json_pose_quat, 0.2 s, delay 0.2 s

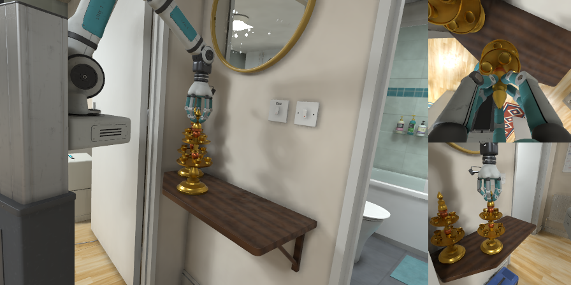R 490 -142 308, 0 0 -100, -83 -55 0, 22, tips 0 -18 147, 17 -6 146, 11 15 146, -13 16 147, -18 -6 147. Base. Camera -397 -694 384, 87 46 -16, 48 -87 9
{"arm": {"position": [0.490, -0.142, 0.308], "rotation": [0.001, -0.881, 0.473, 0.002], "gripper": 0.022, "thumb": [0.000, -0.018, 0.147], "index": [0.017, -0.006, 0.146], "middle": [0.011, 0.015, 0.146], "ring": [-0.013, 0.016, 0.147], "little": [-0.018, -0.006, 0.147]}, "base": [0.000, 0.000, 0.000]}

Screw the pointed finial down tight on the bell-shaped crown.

{"arm": {"position": [0.489, -0.143, 0.308], "rotation": [0.001, -0.676, 0.737, 0.002], "gripper": 0.023, "thumb": [0.000, -0.019, 0.147], "index": [0.018, -0.006, 0.146], "middle": [0.011, 0.017, 0.146], "ring": [-0.013, 0.015, 0.147]}}
